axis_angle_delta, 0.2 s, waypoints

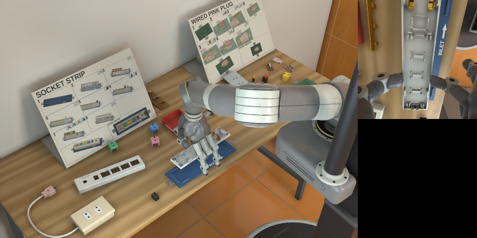R 401 295 64, 0 0 -100, -99 -12 0, 46, tips 0 -37 160, 30 94 176, 0 32 161, -30 94 176. Base. Camera -527 1008 1318, 60 -42 -68, -58 -82 0

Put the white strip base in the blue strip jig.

position: -1.5 1.1 -1.0; rotation: -0.05 0.37 -0.93 2.0; gripper: 3.1; thumb: 0.0 1.0 -0.4; index: 0.0 0.0 0.0; middle: 0.0 -1.5 -0.6; ring: 0.0 0.0 0.0
